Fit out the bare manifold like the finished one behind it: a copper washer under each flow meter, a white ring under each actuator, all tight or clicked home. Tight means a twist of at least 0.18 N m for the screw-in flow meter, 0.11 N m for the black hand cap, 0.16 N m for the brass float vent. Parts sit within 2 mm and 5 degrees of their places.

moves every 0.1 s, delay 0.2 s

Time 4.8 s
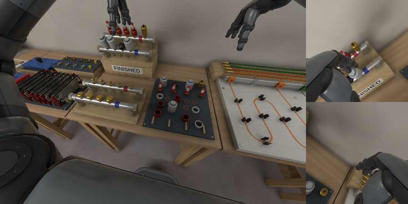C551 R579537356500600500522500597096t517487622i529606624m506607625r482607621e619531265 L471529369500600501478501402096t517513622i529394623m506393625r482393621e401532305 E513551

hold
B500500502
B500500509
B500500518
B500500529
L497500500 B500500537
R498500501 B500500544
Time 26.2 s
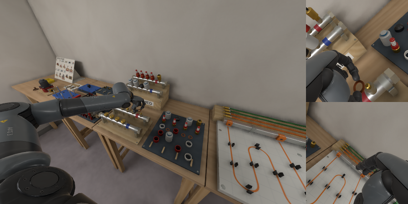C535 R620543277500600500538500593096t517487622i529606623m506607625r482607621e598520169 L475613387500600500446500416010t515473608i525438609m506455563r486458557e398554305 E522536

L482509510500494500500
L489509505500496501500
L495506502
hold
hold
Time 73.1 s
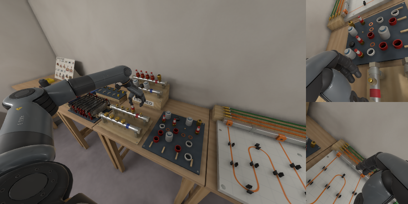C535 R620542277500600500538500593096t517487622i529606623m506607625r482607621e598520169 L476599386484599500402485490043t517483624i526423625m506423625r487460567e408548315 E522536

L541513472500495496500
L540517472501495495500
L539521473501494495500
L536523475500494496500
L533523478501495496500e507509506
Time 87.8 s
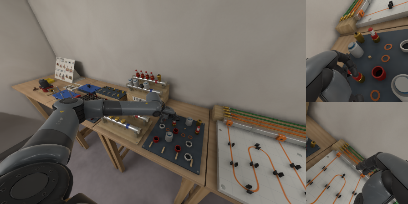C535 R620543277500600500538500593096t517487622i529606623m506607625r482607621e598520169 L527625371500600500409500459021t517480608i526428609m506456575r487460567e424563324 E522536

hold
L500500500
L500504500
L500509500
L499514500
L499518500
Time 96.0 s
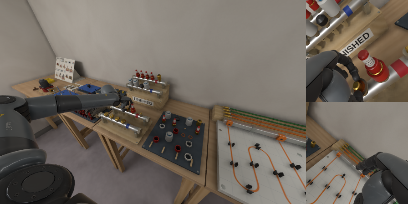C535 R620542277500600500538500593096t517487622i529606623m506607625r482607621e598520169 L454621399500600500456500410011t517473608i525438609m506455564r486457557e397548304 E522536

Lt500504500i500494500m500501504r500501504
Lt500502500m500500506r500502506
L500498500m500500506r500502506
L500493500t500502500i500497500m500500506r500501505
L500485500m500501505r500500504
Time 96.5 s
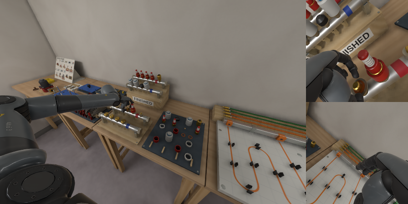C535 R620542277500600500538500593096t517487622i529606623m506607625r482607621e598520169 L454621399500600500456500410018t517478608i526431609m506455568r487459561e397548304 E522536

L501476499r500500503
L504470499m500500502
L511469496500501500500r500500501
L520471492500503500500
L532477487500504500500
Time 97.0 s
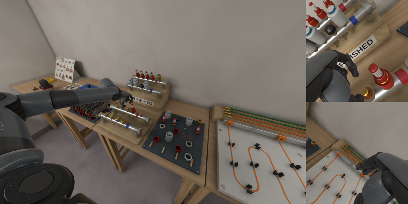C535 R620542277500600500538500593096t517487622i529606623m506607625r482607621e598520169 L455610399500600500455500410021t517480608i526428609m506456574r487460566e397544302 E522536

L542484484500505500500
L547492481500505500500
L549497480500505500500
L550502480500505500500e513507516
L550506480500505500500
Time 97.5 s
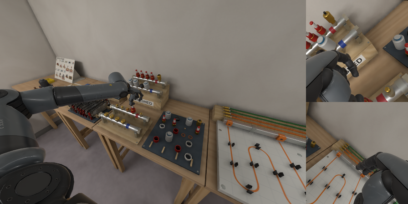C535 R620542277500600500538500593096t517487622i529606623m506607625r482607621e598520169 L476600390500600500448500414021t517480608i526428609m506456575r487460567e399544304 E522536

L550509480500506500500
L549511480500506500500
L548512480500505500500
L549514480500505500500
L548515480500505499500e527515518
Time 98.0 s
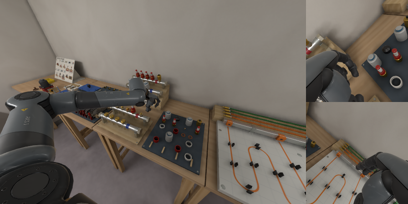C535 R620543277500600500538500593096t517487622i529606623m506607625r482607621e598520169 L503605379499600500440500420021t517480608i526428609m506456575r487460567e408550314 E522536

L548516480500505499500
L547516481500505500500
L547518480500506500500
L545519482500506500500
L542519483500505499500e533513509
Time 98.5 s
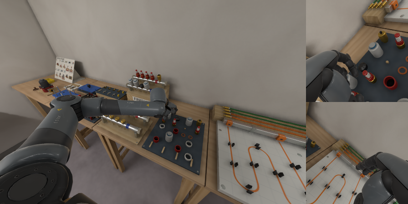C535 R620543277500600500538500593096t517487622i529606623m506607625r482607621e598520169 L530613368499600500432500427021t517480608i526428609m506456575r487460567e424560324 E522536

L535517485500505499500e528511506
L528514488501505500500
L519512492
L511510495500502499500
L505506497
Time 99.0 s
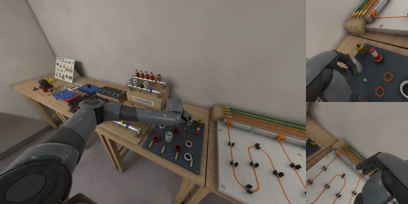C535 R620542277500600500538500593096t517487622i529606623m506607625r482607621e598520169 L550622360499600501425500433021t517480608i526428609m506456575r487460567e440567329 E522536

hold
hold
hold
L500504500
L500509500
L499514500
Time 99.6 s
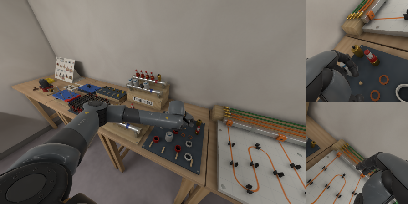C535 R620542277500600500538500593096t517487622i529606623m506607625r482607621e598520169 L552624359500600500425500434021t517480608i526428609m506456575r487460567e443570329 E522536

L499518500
L500522500
L500525499
L500523499
L499520500e502507498
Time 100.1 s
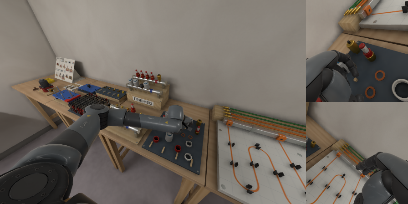C535 R620542277500600500538500593096t517487622i529606623m506607625r482607621e598520169 L552633359500600500425500434021t517480608i526428609m506456575r487460567e444574328 E522536

L499515500
L500511500
L500506500
hold
hold
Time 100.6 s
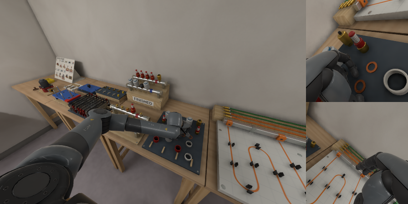C535 R620542277500600500538500593096t517487622i529606623m506607625r482607621e598520169 L552643359500600500425500434021t517480608i526428609m506456575r487460567e445578326 E522536

Lt500495500i499505500
hold
Li499505500
Li499505500
Lt500498500i499505500
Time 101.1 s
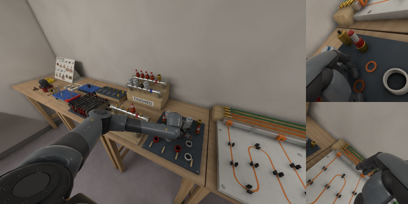C535 R620542277500600500538500593096t517487622i529606623m506607625r482607621e598520169 L552643359500600500425500434015t517476608i526433609m506456575r487460567e445579326 E522536

Lt500498500i499505500
Lt500497500i499505500
Lt500496500i499505500
Lt500499499i500502499
L500501500t501497498i500503497m500500497r500500497
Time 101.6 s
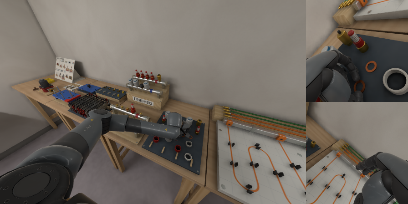C535 R620542277500600500538500593096t517487622i529606623m506607625r482607621e598520169 L552643359500600500425500434010t517474608i525439609m506456575r487460567e445579326 E522536

L500500500t501495498i500504497
L500494500t501491496i499509495m500500497r500500497
L500487500t502488495i499513493m500500497r500500497
L496481502m500500497r500500497
L490476504t503486494i499515492m500500497r500500497
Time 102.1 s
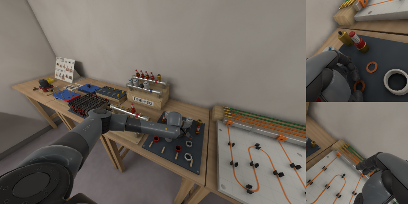C535 R620542277500600500538500593096t517487622i529606623m506607625r482607621e598520169 L551641359500600500425500434009t517473608i525438609m506456571r487460563e445578326 E522536

L479473509500498500500m500500497r500500497
L470472513500497500500m500500497
L463473515500496501500m500500497r500499498e469477497
L459474517500496500500e469476495
L457475518499495500500m500499497r500499498
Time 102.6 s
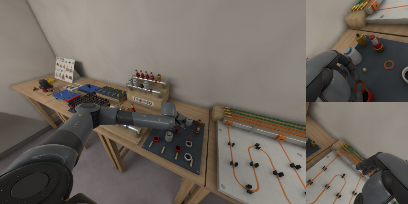C535 R620542277500600500538500593096t517487622i529606623m506607625r482607621e598520169 L541628364500600501427501432009t517473609i525438609m506456566r487460559e436571327 E522536

L457477517499495500500
L457479518500495501500
L456480519500495501500r500499499
L455481519500496500500
Re500500500 L454482519500496500500e475478483
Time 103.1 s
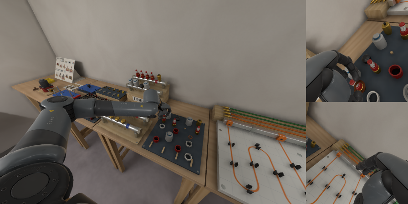C535 R620542277500600500538500593096t517487622i529606623m506607625r482607621e598520169 L517615374500600501434500425010t517473609i525438609m506455563r487458557e418559322 E522536

L454483519499495500500
L454484519500495500500
L453486519500495501500
L453487520500495501500
L452488520500495500500
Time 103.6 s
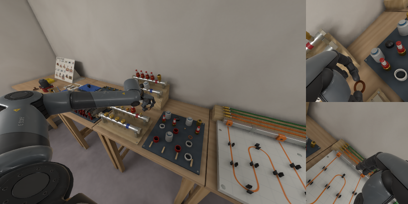C535 R620542277500600500538500593096t517487622i529606623m506607625r482607621e598520169 L491606384500600501440501420010t517473609i525438609m506455563r486457556e405549312 E522536

L452491520500495500500
L453493520500495500500
L452495519500495500500
L452501519500495501500
L454506519500495501500
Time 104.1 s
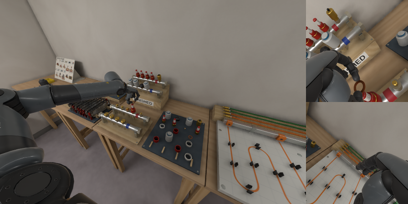C535 R620542277500600500538500593096t517487622i529606623m506607625r482607621e598520169 L465600395500600500448500414010t517473609i525438609m506455563r486457556e398543303 E522536

L460513517500496500500
L468520513500496500500e500503501
L481525508e501504502
L491527504e502506504
L498523501500499500500
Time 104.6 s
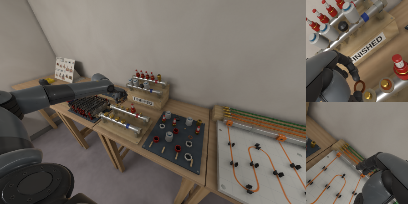C535 R620542277500600500538500593096t517487622i529606623m506607625r482607621e598520169 L444607404500600500455500410010t517473609i525438609m506455563r486457556e397543301 E522536

L500516500
L500508499
hold
hold
hold
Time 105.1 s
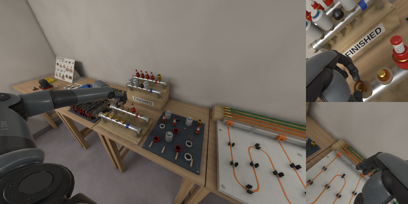C535 R620542277500600500538500593096t517487622i529606623m506607625r482607621e598520169 L442616404500600500456500410010t517473609i525438609m506455563r486457556e397545303 E522536

hold
L500500500
L500501501
L501503502
L501504502
L500505501
L500505500
L500505500
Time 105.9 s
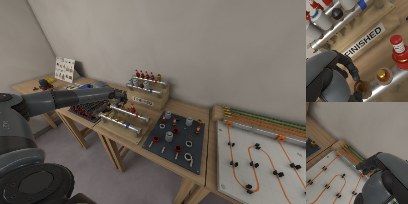C535 R620542277500600500538500593096t517487622i529606623m506607625r482607621e598520169 L443617405500600500456500410010t517473609i525438609m506455563r486457556e398546303 E522536

L500506500
L500505500
L500505500
L500504500
hold
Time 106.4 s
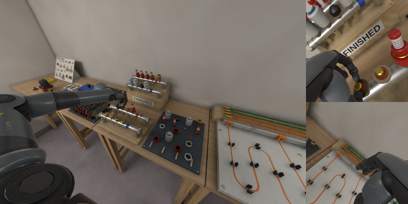C535 R620542277500600500538500593096t517487622i529606623m506607625r482607621e598520169 L443620405500600500456500410010t517473609i525438609m506455563r486457556e398547304 E522536

L500503500
hold
hold
L500501500t502492497i500507497
L500500500t500500501i500501500
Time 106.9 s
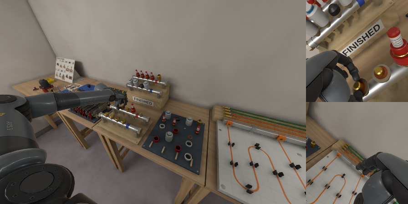C535 R620542277500600500538500593096t517487622i529606623m506607625r482607621e598520169 L443621405500600500456500410010t517473608i525438609m506455563r486457556e398547304 E522536

Lt500501500i500499500
Lt500502500i500498500
Lt500503500i500497500
Lt500504500i500497500
Lt500506501i500494500m500501504r500501504
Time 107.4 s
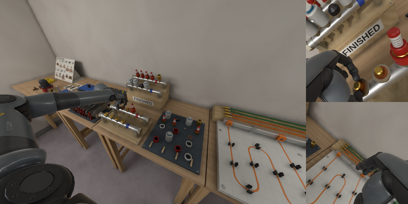C535 R620542277500600500538500593096t517487622i529606623m506607625r482607621e598520169 L443621405500600500456500410011t517474608i525437610m506455563r486457556e398547304 E522536

Lt501505500m500502507r500501505
Lt501504499i500496499m500501508r500501505
L500499500t501503499i500497500m500500507r500501506
L500494501t500500499i500497499r500501505
L500486500t500499500i500498500m500500503r500501504
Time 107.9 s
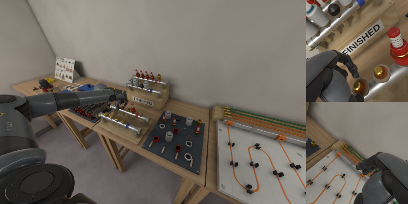C535 R620542277500600500538500593096t517487622i529606623m506607625r482607621e598520169 L443621405500600500456500410020t517480608i526431609m506457570r487459561e398547304 E522536

L503478499
L507472497500499500500t500499500r500500501
L516471493500496500500
L526473489500494500500
L537478485500493500500
